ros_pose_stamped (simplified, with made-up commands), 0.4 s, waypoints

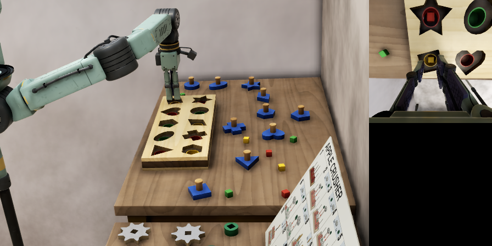R 636 401 69, 0 0 -100, 6 -100 0, 27. Base. Camera 998 -1342 751, -17 90 -41, 98 15 -8
pose: {position: {x: 0.6360, y: 0.4011, z: 0.0693}, orientation: {x: 1.000, y: 0.028, z: 0.002, w: 0.002}}
gripper: {position: 0.0266}
base: {forward: 0.0000, left: 0.0000, turn_left: 0.000}

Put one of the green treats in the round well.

pose: {position: {x: 0.6409, y: 0.5186, z: 0.0576}, orientation: {x: 0.974, y: 0.226, z: 0.000, w: 0.002}}
